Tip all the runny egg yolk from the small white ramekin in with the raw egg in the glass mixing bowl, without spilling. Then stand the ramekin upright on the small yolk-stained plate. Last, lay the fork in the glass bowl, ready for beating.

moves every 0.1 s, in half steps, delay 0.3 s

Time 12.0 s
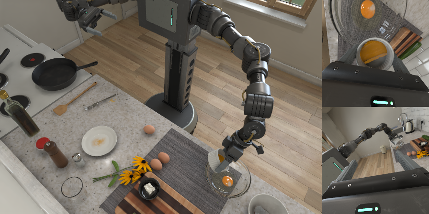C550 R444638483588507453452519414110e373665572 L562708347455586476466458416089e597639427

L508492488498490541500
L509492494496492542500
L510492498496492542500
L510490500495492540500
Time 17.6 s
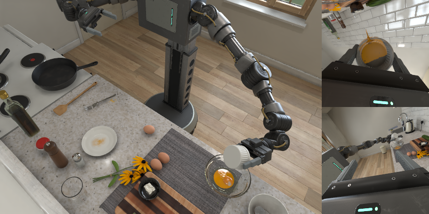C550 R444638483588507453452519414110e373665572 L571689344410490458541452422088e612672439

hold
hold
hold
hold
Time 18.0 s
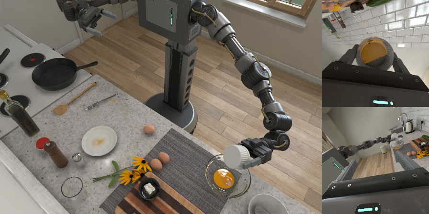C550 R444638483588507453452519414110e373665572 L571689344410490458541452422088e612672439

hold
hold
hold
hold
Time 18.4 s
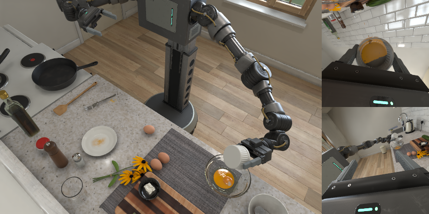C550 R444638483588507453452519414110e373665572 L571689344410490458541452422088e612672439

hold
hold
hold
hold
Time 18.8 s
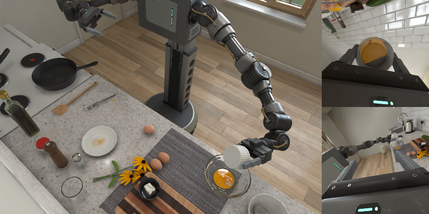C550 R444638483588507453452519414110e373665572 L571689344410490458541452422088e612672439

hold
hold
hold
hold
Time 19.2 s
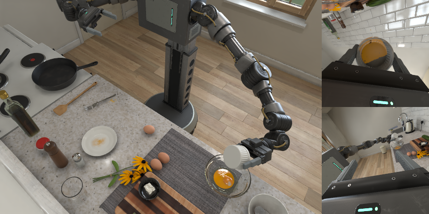C550 R444638483588507453452519414110e373665572 L571689344410490458541452422088e612672439

R495500505 L498506500501500496500
R492500512 L496514499502500487500
R483500519 L490522500504500477500
R477498527 L488524500504502469500
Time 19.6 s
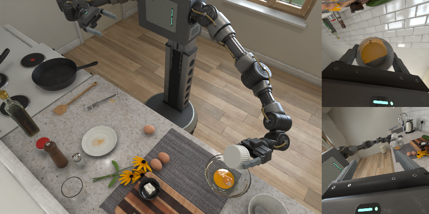C550 R444638483588507453452519414110e373665572 L571689344410490458541452422088e612672439

R468498535 L486520501507502462500
R463500540 L486512499507504460500
R459500544 L486508501507504460500
R458500547 L488506500507504460500
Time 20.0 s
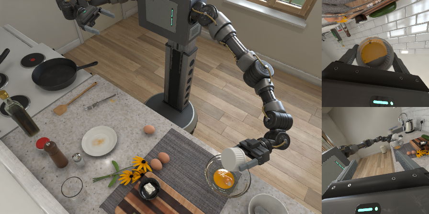C550 R440638487588507453452519414110e372665576 L570694343409507459532448421088e613669439

R456500547 L488508500507506460500
R458500547 L488508500507506460500
R458498547 L478508504505510460500
R461500542 L470508512503514463500
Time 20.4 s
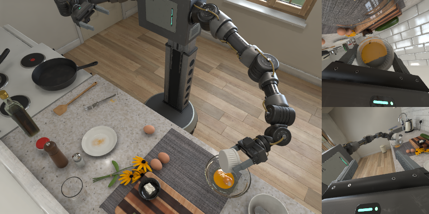C550 R432638495588507452452519414110e370665586 L567696343414533462515445418088e614659437

R466500537 L447506520502522467500
R471500532 L430508529501528473500
R480500522 L415508534500532476500
R485500515 L415510534500534476500
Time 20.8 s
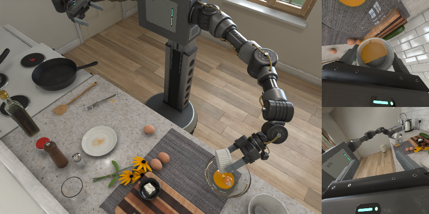C550 R424638504588507453452519414110e369663596 L562698344423555470495447416088e608649432

L415510534498534476500
L417510534496534476500
L415510534494534477500
L416508532494534479500
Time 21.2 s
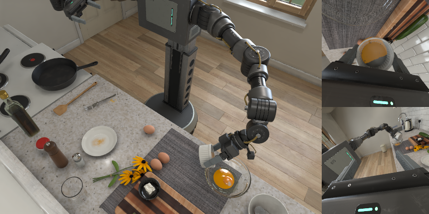C550 R421638508588507453452519414110e369663602 L546700350428568486468450420088e597643427

L416508532492534479500
L416508532492534477500
L418508532490534478500
L418508532488534480500
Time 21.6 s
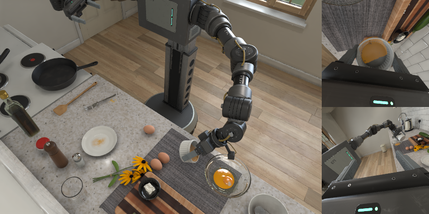C550 R421638508588507453452519414110e369662602 L530703357438578498443453432088e584638423

L418508530486534482500
L418508530486534482500
L418508530485532483500
L418506528483532483500
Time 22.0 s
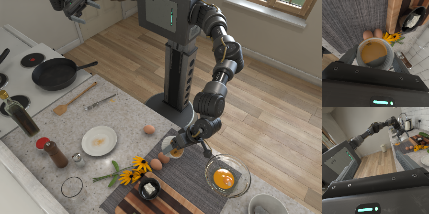C550 R420638508588507453452519414110e369662602 L514705363451587505423459452088e568634422

L418506528483534483500
L417506526481534485500
L417506526481532487500
L417506526479534488500
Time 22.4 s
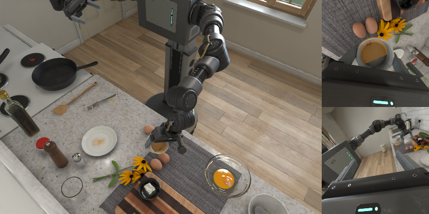C550 R420638508588507453452519414110e369662602 L498707368463593505410465475088e554631423

L417506526479534488500
L415506526478534490500
L415506526478532492500e428510528
L415506526478534492500
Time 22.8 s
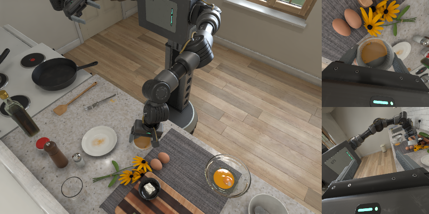C550 R420638508588507453452519414110e369662602 L481708373473596500404473501088e538630426

L415506524477534494500
L413506524477534494500
L413504524477532496500e437512534
L413504524475534499500e442516537
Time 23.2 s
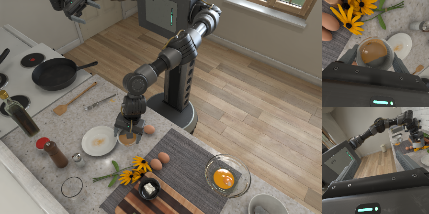C550 R420638508588507453452519414110e369662602 L465710378478597491406481527088e523631431

L413504524476534500500e449518534
L413510524476534500500e448526536
L415520522476534502500
L422534521476532502500
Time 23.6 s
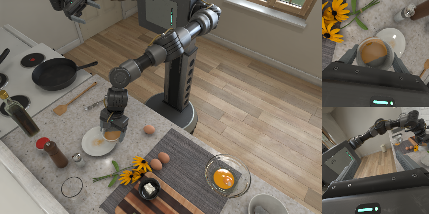C550 R420638508588507453452519414110e369662602 L447711382477595481414489550088e511633438

L444552515482524503500
L463562511489516504500
L484556503494508503500
L496538501e492538510
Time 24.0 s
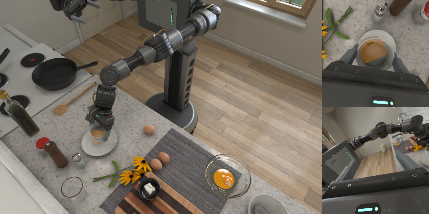C550 R420638508588507453452519414110e369662602 L431716387471591472428498569088e501639445

L502518500
hold
hold
hold
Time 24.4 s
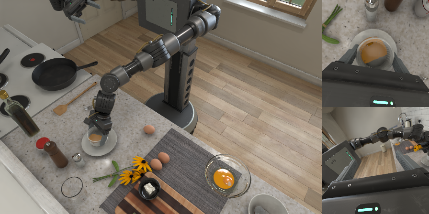C550 R420638508588507453452519414110e369662602 L428726388468590470431500573088e498648448

hold
hold
hold
hold
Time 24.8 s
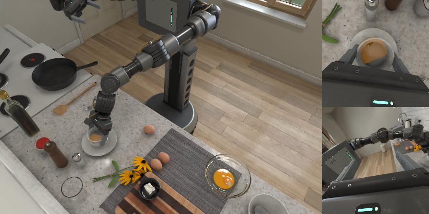C550 R420638508588507453452519414110e369662602 L428726388468590470431500573088e498650448

hold
hold
L500504500
L500512498
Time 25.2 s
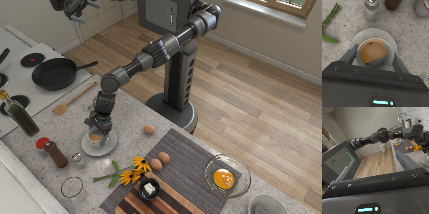C550 R420638508588507453452519414110e369662602 L428726388468590470431500573088e498649448

L498522500
L500526498
L500524500
L500518500498500500500
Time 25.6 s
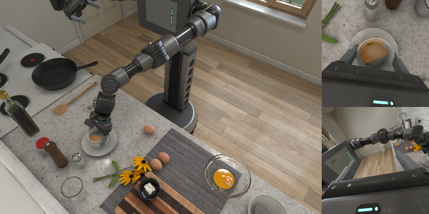C550 R420638508588507453452519414110e369662602 L428728387468590470431499573088e497651449

L500512500
L502506500
L502502500
hold
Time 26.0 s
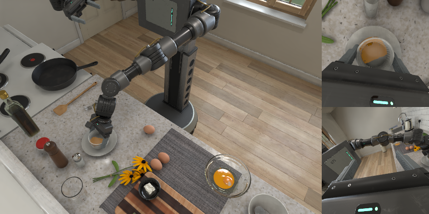C550 R420638508588507453452519414110e369662602 L428733388468590470431500573088e496656451

hold
hold
L500500500
L500502500
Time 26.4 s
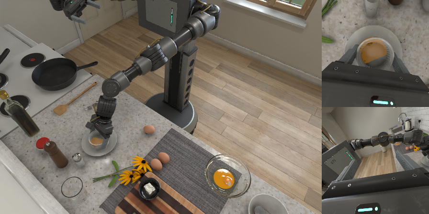C550 R420638508588507453452519414110e369662602 L428733387468590470431500573088e496656451

hold
hold
L500502500500500500521
hold
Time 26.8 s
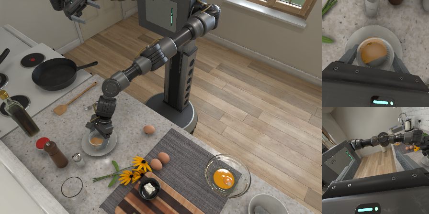C550 R420638508588507453452519414110e369662602 L428733387468590470431500573088e495657452

hold
hold
hold
L500500500
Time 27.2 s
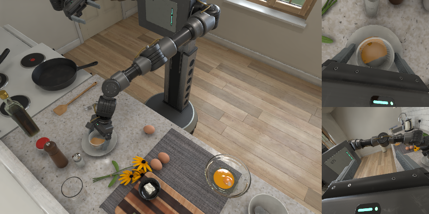C550 R420638508588507453452519414110e369662602 L428734387468590470431500573109e495657452

hold
hold
hold
hold
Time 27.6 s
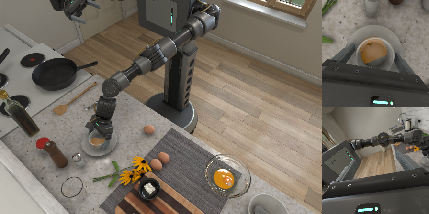C550 R420638508588507453452519414110e369662602 L428734387468590470431500573109e495657452

hold
hold
L500498500
L502486502
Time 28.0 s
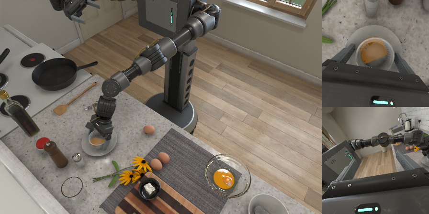C550 R420638508588507453452519414110e369662602 L428734387468590470431500573109e495657452

L505468505
L509438515
L510420533500502500500
L504434566498504502500
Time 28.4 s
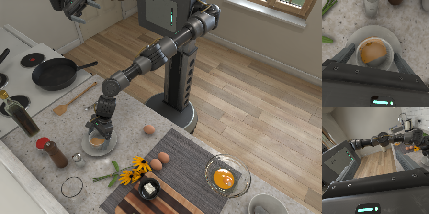C550 R420638508588507453452519414110e369662602 L428732388468590470431500573109e496656451

L498466598497504505500
L494494617497506505500
L490504618497506505482
L490512620497506505500
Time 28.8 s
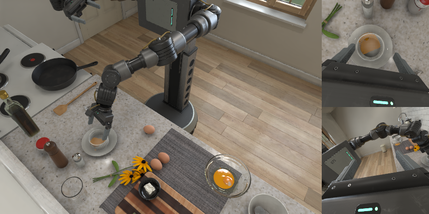C550 R421638508588507453452519414110e369662602 L429720396467589469432500573109e505641441

L490512618497504505463
L490512618497504505500
L490512620497506505472e472498522
L490514618497506505500
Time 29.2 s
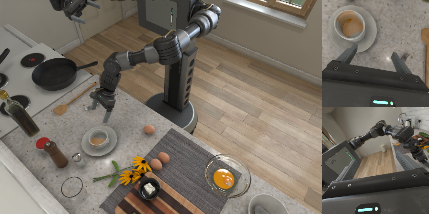C550 R420638508588507453452519414110e369662602 L427721420462587467435500576090e510637438

L491514614495506505477
L486524598497504505500
L482532577497504505500
L483534540
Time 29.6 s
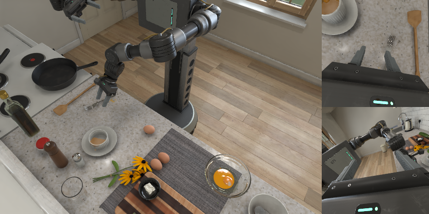C550 R420638508588507453452519414110e369662602 L425723442458584466437500578048e505637442

L486528511
L493518497
hold
hold
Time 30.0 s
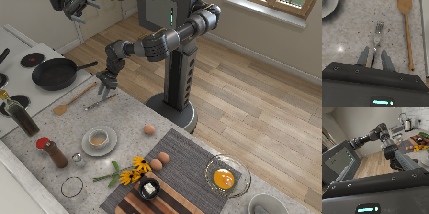C550 R420638508588507453452519414110e369662602 L422729455456583465439500579035e498641448

hold
hold
L500506498500500500496
L497512496
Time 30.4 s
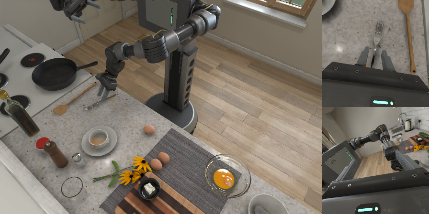C550 R420638508588507453452519414110e369662602 L421730455455583466439500579035e497643448

L495520495
L493526493
L493528493
L495524493
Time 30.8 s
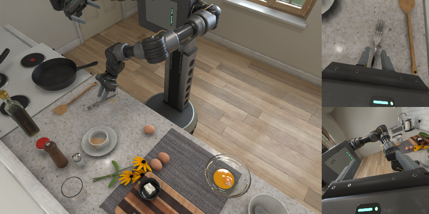C550 R420638508588507453452519414110e369662602 L421732455456583466439500579031e497644449

L495518495
L497510496
hold
hold
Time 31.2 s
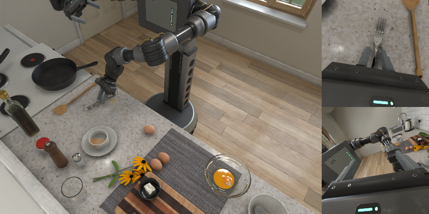C550 R420638508588507453452519414110e369662602 L420737453456583466439500579031e497648449

L500500500500500500468
hold
hold
hold
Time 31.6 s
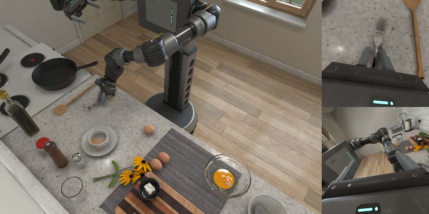C550 R420638508588507453452519414110e369662602 L419738453456583466439500579031e496649449

hold
hold
hold
hold
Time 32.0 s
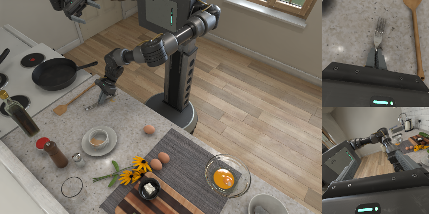C550 R420638508588507453452519414110e369662602 L419738453456583466439500579006e496649450

L500484500
L502464500
L507430497
L517408491e517428485
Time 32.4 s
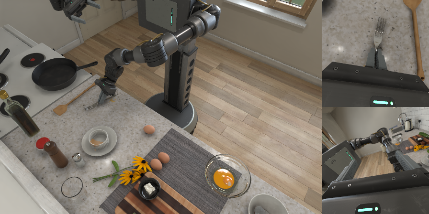C550 R420638508588507453452519414110e369662602 L419738453456583466439500579006e496649450

L534400475
L556410461500502498500
L579432446
L592456438502504498500
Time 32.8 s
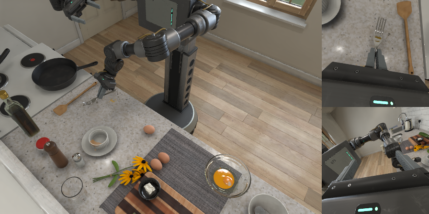C550 R420638508588507453452519414110e369662602 L421724452455583466439500579006e498641447

L601476430
L602488428502502498500e613482442
L603496430501502496500e611490451
L603496432501504496500e614490458
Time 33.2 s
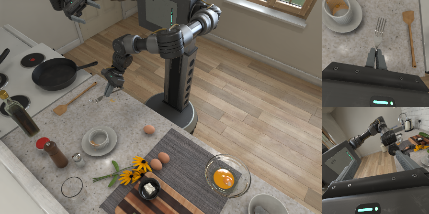C550 R420638508588507453452519414110e369662602 L436712442455583467441500580006e512629438

L603496432501504496500
L605496431501502496500
L603498432501502494500
L605496431500502492500
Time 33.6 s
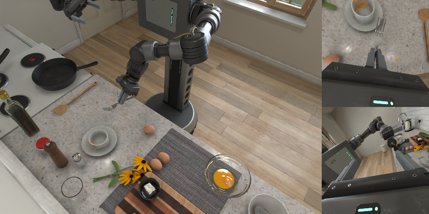C550 R420638508588507453452519414110e369662602 L456710428457584468442501582006e534627427

L603496432500502492500e607500494
L603496432500502492500e606498500
L603496432502502491500e599500506
L603496432502502491500e596500511
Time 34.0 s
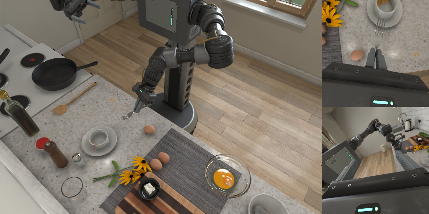C550 R420638508588507453452519414110e369662602 L477710414460586469444503583006e558627423

L603498432502502489500
L603498432500502490500
L603496432502502487500
L605496431502502487500
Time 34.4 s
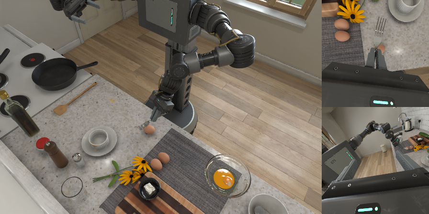C550 R420638508588507453452519414110e369662602 L497709401464589471445505584006e578627424

L605496431502502487500
L605498431501502486500e537496513
L605496431501502486500e527492511
L605496431501502484500
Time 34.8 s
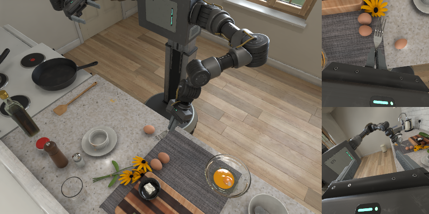C550 R420638508588507453452519414110e369662602 L518709388471592473447508585006e592628427

L603496432501502484500
L605496431501502482500e502506500
L605496431501502482500
L606496433503502481500
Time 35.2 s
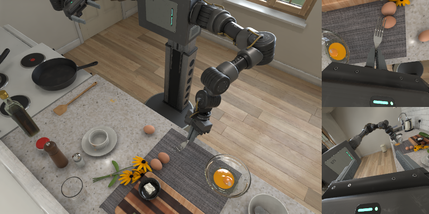C550 R420638508588507453452519414110e369662602 L538708374479594475450512586006e598628429

L605496431502504479500
L603496432500502478500
L596496437500502480500
L581496446501502482500
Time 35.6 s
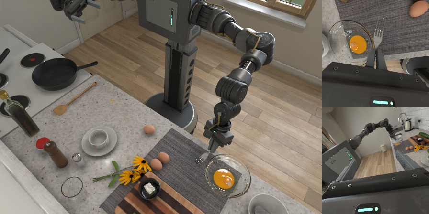C550 R421638508588507453452519414110e369662602 L559707361490597477453516587006e597628429

L560498460499502486500e444522482
L538498475500500490500
L518500488
L506498497500500498500
